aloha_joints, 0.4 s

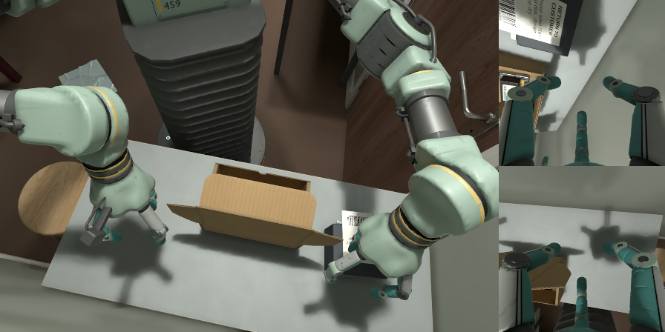R joints 109 43 -107 117 -129 93 12, 525 -215 1005, 36 -6 -93, -77 -58 -26, 73, tips 0 -44 146, 39 22 146, -39 22 147. L joints 87 14 -66 44 -133 101 21, 719 116 1008, 24 -27 -93, 90 43 10, 73, tips 0 45 147, 39 -22 147, -38 -22 146. Torso joints 357. Base. Camera 675 -84 1534, -35 16 -92, 32 95 4
[1.518, 0.249, -1.150, 0.774, -2.317, 1.760, 0.366, 0.51, 0.000, 0.045, 0.147, 0.039, -0.022, 0.147, -0.038, -0.022, 0.146, 1.907, 0.758, -1.870, 2.034, -2.249, 1.622, 0.201, 0.51, 0.000, -0.044, 0.146, 0.039, 0.022, 0.146, -0.039, 0.022, 0.147, 0.357, 0.000, 0.000, 0.000]

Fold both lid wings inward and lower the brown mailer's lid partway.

[1.486, 0.309, -1.153, 0.992, -2.340, 1.787, 0.505, 0.52, 0.000, 0.045, 0.147, 0.039, -0.022, 0.147, -0.038, -0.022, 0.146, 1.896, 0.688, -1.854, 2.021, -2.253, 1.639, 0.249, 0.51, 0.000, -0.045, 0.146, 0.039, 0.022, 0.146, -0.038, 0.023, 0.146, 0.357, 0.000, 0.000, 0.000]
